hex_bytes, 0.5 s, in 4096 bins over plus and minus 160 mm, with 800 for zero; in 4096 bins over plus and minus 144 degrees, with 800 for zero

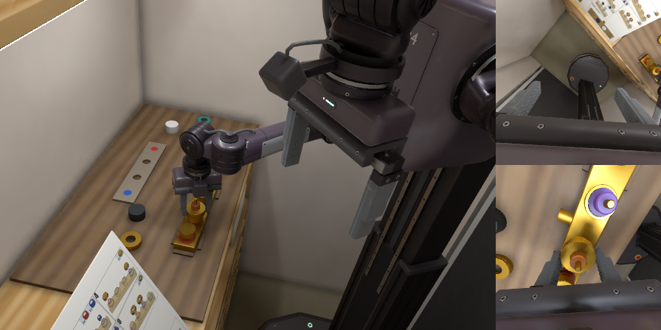R -49 738 764, 0 100 0, 96 0 29, 49. L 111 277 334, 0 100 0, -50 0 87, 110. Base. Camera 809, 7 61 79, 99 -11 0

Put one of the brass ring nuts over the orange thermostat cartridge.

8037F98038017FEB7DA8A800800800800800800000800800800
